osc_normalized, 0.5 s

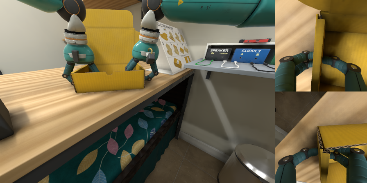R 557 -65 853, 23 13 -96, -7 99 12, 10, tips 0 -14 127, 12 14 128, -12 13 128. L 571 151 843, 14 11 -98, 8 -99 -9, 5, tips 0 10 128, 12 -12 129, -12 -12 129. Base. Head -7 25. Camera 191 -11 977, 90 -11 -42, -12 -99 0

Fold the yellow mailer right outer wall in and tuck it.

[0.003, -0.012, 0.002, 0.037, 0.008, 0.008, 1.00, 0.000, 0.035, -0.011, 0.000, -0.033, -0.006, 0.000, -0.039, -0.008, 0.000, 0.000, 0.000, 0.000, 0.000, 0.000, 1.00, 0.000, 0.000, 0.000, 0.000, 0.000, 0.000, 0.000, 0.000, 0.000, 0.000, 0.000, 0.000, 0.000, 0.000]
